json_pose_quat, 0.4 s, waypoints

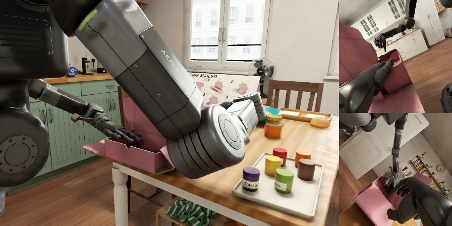R 426 -151 119, 13 57 -81, -26 81 53, 48, tips 15 15 124, 21 78 126, 4 79 125, -12 79 122, -27 81 109. L 387 113 2, -16 -47 -87, -11 88 -46, 26, tips 49 -106 74, 26 -140 101, 4 -154 101, -17 -145 98, -40 -125 83. Base. Camera -186 -553 353, 78 58 -22, 60 -80 1
{"right": {"position": [0.426, -0.151, 0.119], "rotation": [0.102, -0.105, 0.945, 0.291], "gripper": 0.048, "thumb": [0.015, 0.015, 0.124], "index": [0.021, 0.078, 0.126], "middle": [0.004, 0.079, 0.125], "ring": [-0.012, 0.079, 0.122], "little": [-0.027, 0.081, 0.109]}, "left": {"position": [0.387, 0.113, 0.002], "rotation": [0.091, 0.037, -0.965, 0.242], "gripper": 0.026, "thumb": [0.049, -0.106, 0.074], "index": [0.026, -0.140, 0.101], "middle": [0.004, -0.154, 0.101], "ring": [-0.017, -0.145, 0.098], "little": [-0.040, -0.125, 0.083]}, "base": [0.000, 0.000, 0.000]}

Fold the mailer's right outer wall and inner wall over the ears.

{"right": {"position": [0.426, -0.154, 0.119], "rotation": [0.100, -0.109, 0.944, 0.294], "thumb": [0.015, 0.016, 0.124], "index": [0.021, 0.077, 0.126]}, "left": {"position": [0.385, 0.113, -0.001], "rotation": [0.097, 0.038, -0.965, 0.242], "gripper": 0.025, "index": [0.027, -0.143, 0.097], "middle": [0.004, -0.153, 0.102], "ring": [-0.017, -0.144, 0.098], "little": [-0.042, -0.130, 0.073]}, "base": [0.000, 0.000, -0.001]}
